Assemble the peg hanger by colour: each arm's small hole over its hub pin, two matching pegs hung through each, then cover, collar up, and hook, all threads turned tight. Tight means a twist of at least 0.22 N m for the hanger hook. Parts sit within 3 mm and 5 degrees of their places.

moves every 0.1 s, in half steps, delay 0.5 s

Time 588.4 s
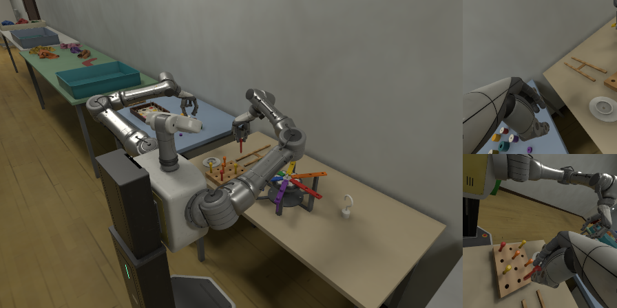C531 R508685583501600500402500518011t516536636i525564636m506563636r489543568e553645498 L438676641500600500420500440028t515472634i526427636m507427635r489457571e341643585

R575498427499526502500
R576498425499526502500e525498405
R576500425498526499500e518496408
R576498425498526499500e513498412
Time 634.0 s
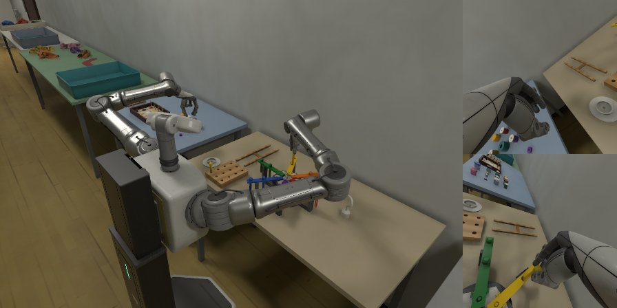C531 R569688563499600501497499600010t516537635i525563636m506563636r489543568e578653451 L438676641500600500420500440028t515472634i526427636m507427635r489457571e341643585

R499530496
R501538498
R501544498
R501542498e502518499
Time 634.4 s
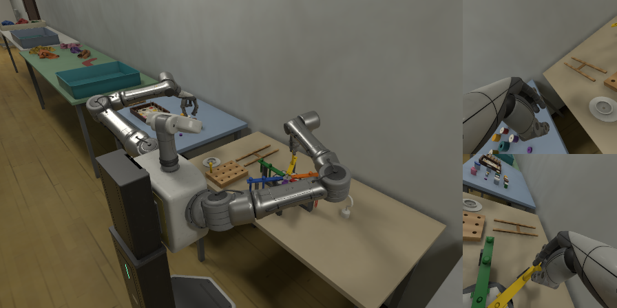C531 R569690563498600500497500600010t516537635i525563636m506563636r489543568e578654451 L438676641500600500420500440028t515472634i526427636m507427635r489457571e341643585

R499532496
R499522496
R499514498
R499508498
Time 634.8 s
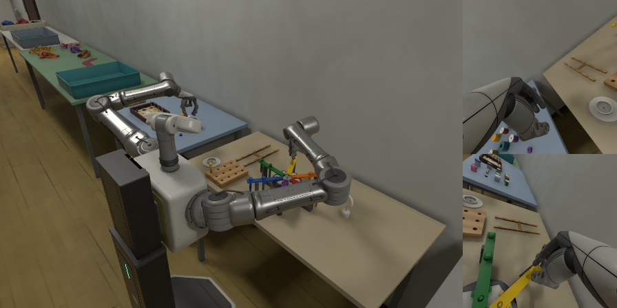C531 R569697563498600500497500600010t516537635i525563636m506563636r489543568e579658450 L438676641500600500420500440028t515472634i526427636m507427635r489457571e341643585

hold
hold
hold
Rt500502500i500499500m500499500
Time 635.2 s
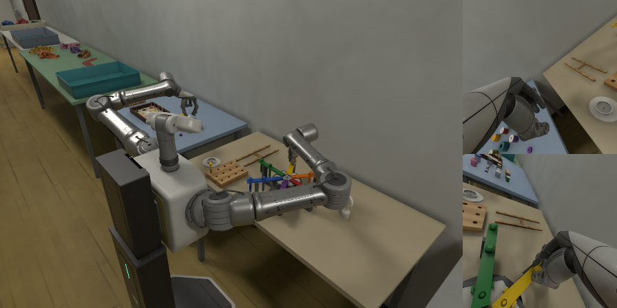C531 R569705563498600500497500600010t516537635i525563636m506563636r489543568e580661450 L438676641500600500420500440028t515472634i526427636m507427635r489457571e341643585

R501500498t500499500i500499500m500499500
Ri500501500m500501500
hold
R499490496t500499500i500502500m500502500
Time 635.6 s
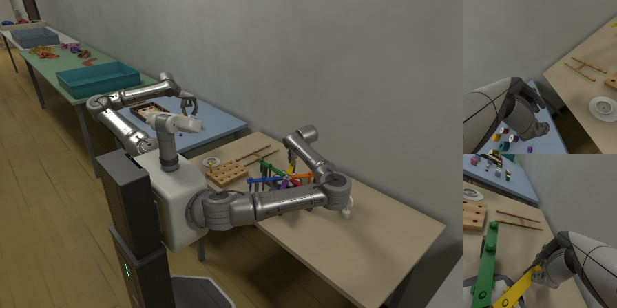C531 R569706563498600500497500600010t516537635i525563636m506563636r489543568e580662450 L438676641500600500420500440028t515472634i526427636m507427635r489457571e341643585

R499478496i500502500m500502500
R494466498t499496500i500505500m500505500
R485460500t499494499i500507499m500507499r500500502
R464472503t499492499i500509499m500509499
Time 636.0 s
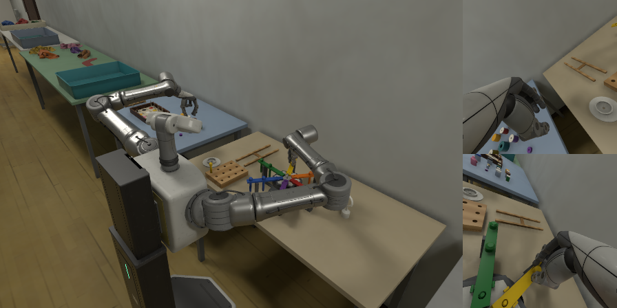C531 R569706563498600500497500600012t516535635i525563637m506563636r489543568e580662450 L438676641500600500420500440028t515472634i526427636m507427635r489457571e341643585

R441488505501502498500t499494499r500500502
R419496507501504498500
R406498510500504500500r500500501
R399498512500504500500
